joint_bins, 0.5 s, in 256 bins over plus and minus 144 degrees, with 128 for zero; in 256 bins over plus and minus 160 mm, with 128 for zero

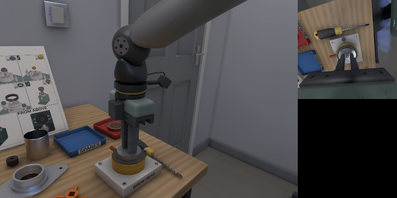R joints -53 12 -33 112 7 58 115, 434 168 77, 0 0 -100, -99 16 0, 16. Torso joints 362. Camera 134 433 323, 65 -70 -31, -72 -69 5

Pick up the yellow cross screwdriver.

136 130 129 122 134 138 100 106 128
